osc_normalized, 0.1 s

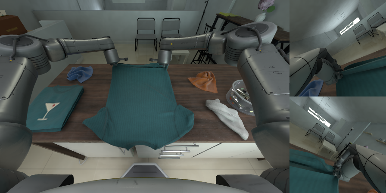R 849 -163 956, 38 -14 -92, 86 -32 40, 0, tips 16 37 134, 25 50 134, 7 53 136, -11 52 132. L 858 244 955, 37 15 -92, -85 -33 -40, 0, tips 17 -38 133, 25 -50 134, 7 -51 135, -11 -51 132. Base. Head 0 49. Camera 136 0 1377, 66 0 -75, 0 -100 0

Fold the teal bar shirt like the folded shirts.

[0.034, 0.002, -0.056, -0.008, -0.015, 0.012, 1.00, 0.000, 0.000, 0.000, 0.000, 0.000, 0.000, 0.000, 0.000, 0.000, 0.000, 0.000, 0.000, 0.035, -0.002, -0.057, 0.007, -0.015, -0.006, 1.00, 0.000, 0.000, 0.000, 0.000, 0.000, 0.000, 0.000, 0.000, 0.000, 0.000, 0.000, 0.000, 0.000, 0.000, 0.000, 0.000, 0.000]
